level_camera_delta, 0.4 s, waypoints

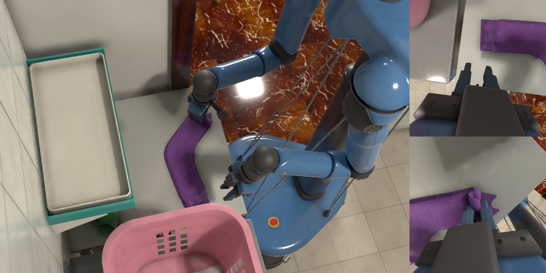R 90 1648 886, 0 100 -1, 55 1 84, 16. L 171 1579 592, -37 93 -9, -24 0 97, 28. Base. Camera 2514, 6 90 44, 100 -6 0

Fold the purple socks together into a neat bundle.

R496503495500500499490 L499500500 B500500500
